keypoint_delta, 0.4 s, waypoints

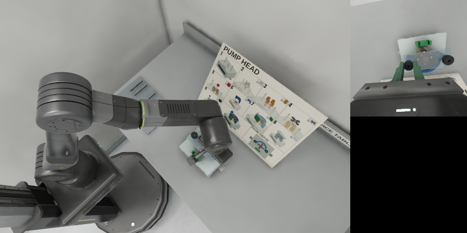R 20 812 184, 0 100 0, -64 0 77, 24. Camera 941, -14 91 38, 99 15 0

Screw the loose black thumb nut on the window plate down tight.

R499499499493500484508500516
